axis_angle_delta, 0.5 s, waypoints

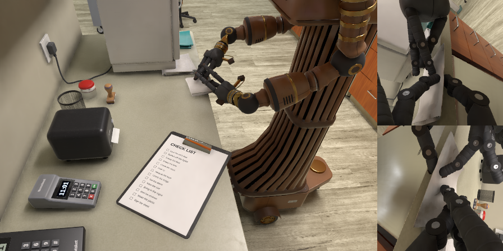R 382 -54 901, 58 61 -54, 40 36 84, 0, tips 0 25 140, 23 9 156, 0 39 158, -23 9 156. L 354 6 897, 43 -87 -25, -50 0 -87, 0, tips 0 11 146, 23 -101 131, 0 -7 148, -23 -98 133. Camera 539 932 1551, -7 -73 -69, -100 10 0

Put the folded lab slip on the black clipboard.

right position: 0.0 0.1 -0.3; rotation: -0.02 0.96 0.27 0.4; thumb: 0.0 1.0 -0.7; index: 0.0 0.0 -0.1; middle: 0.0 -1.9 0.0; ring: 0.0 -0.7 -0.3
left position: 0.1 -0.1 -0.1; thumb: 0.0 -1.5 -0.7; index: 0.0 0.6 0.5; middle: 0.0 2.1 -1.1; ring: 0.0 0.3 0.3
